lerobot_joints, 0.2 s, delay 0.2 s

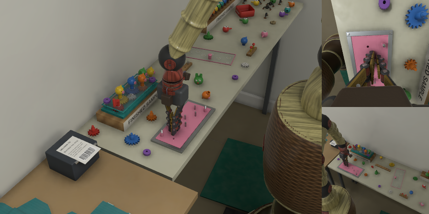R joints -8 13 39 101 2 26 -70, 514 88 28, -1 -1 -100, 97 -25 -1, 4. Torso joints 208. Base. Camera 247 1080 931, 23 -75 -62, -96 -28 -2
{"j1.pos": -7.7, "j2.pos": 13.3, "j3.pos": 39.0, "j4.pos": 101.2, "j5.pos": 2.0, "j6.pos": 26.2, "j7.pos": -69.5, "grip.pos": 3, "t1.pos": 207.8, "forward.pos": 0.0, "left.pos": 0.0, "turn_left.pos": 0.0}

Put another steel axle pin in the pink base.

{"j1.pos": -7.7, "j2.pos": 12.8, "j3.pos": 39.0, "j4.pos": 101.6, "j5.pos": 1.6, "j6.pos": 26.0, "j7.pos": -69.0, "grip.pos": 15, "t1.pos": 207.5, "forward.pos": 0.0, "left.pos": 0.0, "turn_left.pos": 0.0}
